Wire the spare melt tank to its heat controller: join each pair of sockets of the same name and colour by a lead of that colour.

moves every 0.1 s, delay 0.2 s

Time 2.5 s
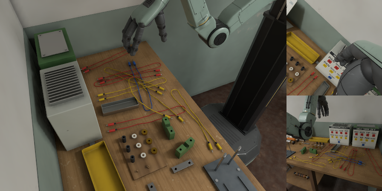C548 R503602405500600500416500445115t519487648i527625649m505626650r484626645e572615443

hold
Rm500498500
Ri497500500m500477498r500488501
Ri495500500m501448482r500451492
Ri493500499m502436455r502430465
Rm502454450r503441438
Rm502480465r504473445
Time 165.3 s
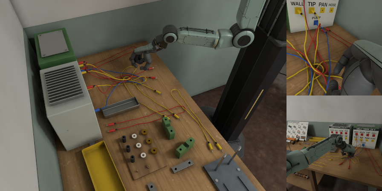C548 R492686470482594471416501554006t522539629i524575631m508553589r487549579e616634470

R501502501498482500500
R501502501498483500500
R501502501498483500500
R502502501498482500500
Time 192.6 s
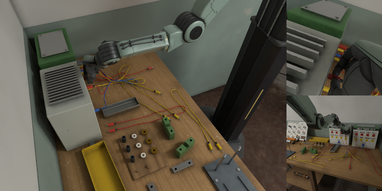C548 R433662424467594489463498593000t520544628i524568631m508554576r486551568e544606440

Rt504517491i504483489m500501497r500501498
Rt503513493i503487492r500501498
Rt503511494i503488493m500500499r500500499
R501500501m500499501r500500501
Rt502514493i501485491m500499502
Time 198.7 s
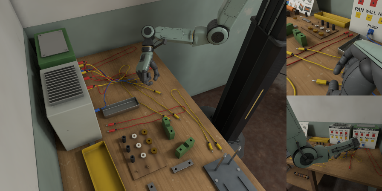C548 R512690447541585466436500424006t522539629i524574631m508553590r486549580e588632475

R506508491502495503500
R509513486503493505500
R510517484504492506500
R508518488503495504500
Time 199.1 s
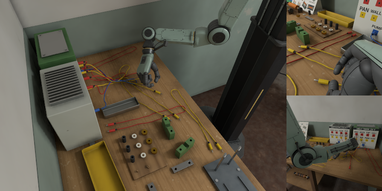C548 R513693444539587470439500420006t522539629i524574631m508553590r486549580e589632474

R503516495501498502500
R501513499
R500510500
R500507500
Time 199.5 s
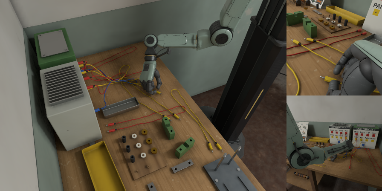C548 R516701440537590476445500416006t522539629i524574631m508553590r486549580e591633473

R500506500
hold
hold
Rt500501501i500498500
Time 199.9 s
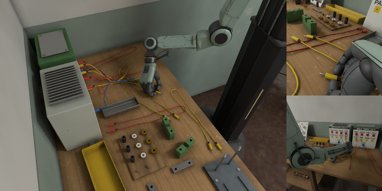C548 R516703440537590475445500417006t522539628i524574631m508553590r486549580e590632473

Rt500504501i501495500
R500502500i501495500
Ri501495500
Rt499503500i500495500
Rt499499499i500499499
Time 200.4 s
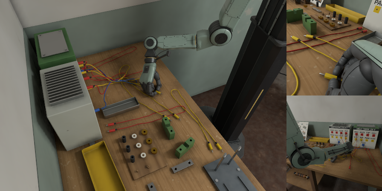C548 R516703440536590476445500417001t523542629i525570631m508553590r486549580e590632473

Rt499502498i500497497m500500498r500500499
Rt500505497i501494496m500499496r500500496
Rt500507497i501493496
Rm500500496r500500496
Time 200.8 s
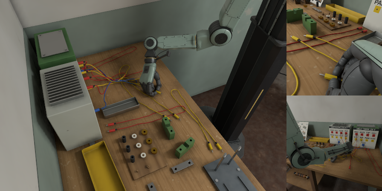C548 R516704440536590476445500417000t523542628i525568630m508553589r486549579e590632473

Rt500508497i501493497m500500496r500500497
Rm500500496r500500497
Rm500500496r500501497
Rm500500496r500501497
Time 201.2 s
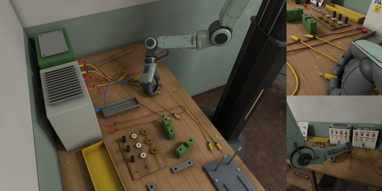C548 R516704440536590476445500417000t523542627i525567630m508552583r486549574e590632473

R500500500t501511496i502491496m500500496r500501497
R499494500500502500500t501516492i503486492m500501497r500501497
R499487499500504500500m500501498
R497482498500509500500t501511494i502489494m500501498r500501498
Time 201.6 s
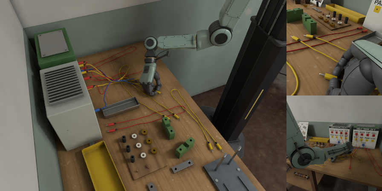C548 R516703440536590475444500417000t523543628i525567630m508553578r486550570e591633473

R496480497500514500500t501507497i502493497m500501498r500501498
R495479496500517500500t501508496i502492496
R494478496500518500500t501510495i502490495
R494478496500517500500t501513493i501488493
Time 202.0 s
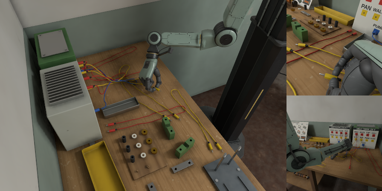C548 R514695439532590470431500427000t523543628i525567630m508554576r486551567e596633472

R494478496500517500500t502514492i502487492
R493480495500518500500t502516491i503485491
R491482493500518500500t502518490i503484490
R488486491500517501500i500483489
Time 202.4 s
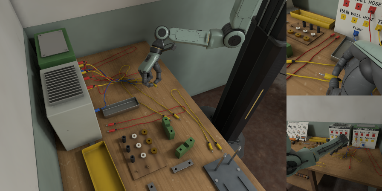C548 R511685437523590463414500449000t523543628i527567631m508554575r486551567e606634471

R486489489500517501500t503519490i502482489
R484491488500518500500
R483492488500518500500
R482493488500518501500
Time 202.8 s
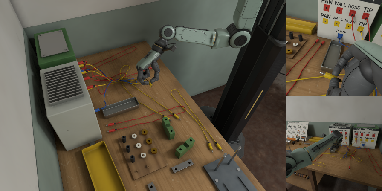C548 R505679433512590459404500474000t522544628i525567631m508554575r486551567e611634471

R482493487500518501500
R483492487500518500500
R483492487500518500500
R482493487500518501500
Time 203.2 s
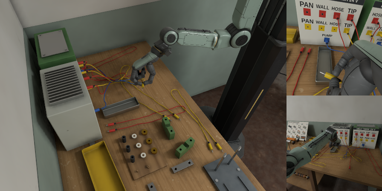C548 R496676427500590457400500501000t522544628i525567631m508554575r486551567e611634471

R481493486500517501500
R482492486500517500500
R482492487500518500500
R482493487500518500500
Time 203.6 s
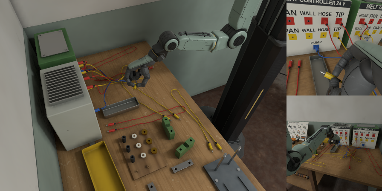C548 R487673421488590459404500528000t522544628i525567631m508554575r486551567e606634470

R482493487500518500500
R482493487500518500500
R482493487500518499500
R482493486501518499500
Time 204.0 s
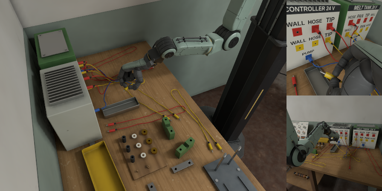C548 R479670416477590464415500553000t522544628i525567631m508554575r486551567e596633465

R482493486501517500500
R480496485500517500500
R479501485500517500500
R478507485500516500500
